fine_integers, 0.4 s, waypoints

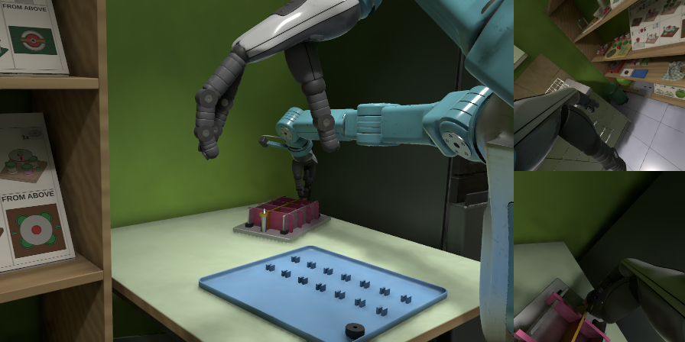R 123 -885 74, -1 0 -100, -76 -65 1, 10, tips 14 30 123, 15 64 125, 7 45 62. L 542 5 337, -1 1 -100, -100 0 1, 96, tips 15 12 123, 21 -106 124, 4 -106 125. Base. Camera 708 470 400, -31 -93 -18, -95 31 3
12349,-88472,7381,28544,-13087,-185,976,1389,2976,12345,1511,6389,12498,661,4514,6211,54186,501,33748,22214,-22206,-130,9600,1522,1199,12310,2116,-10568,12423,409,-10623,12529,0,0,0

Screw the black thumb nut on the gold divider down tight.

12225,-88459,7596,28191,-13847,-178,0,2118,5639,11320,2013,3716,11398,660,4442,6230,54192,519,33748,22208,-22202,-125,9600,1521,1199,12310,2116,-10568,12423,409,-10623,12529,-11,12,3
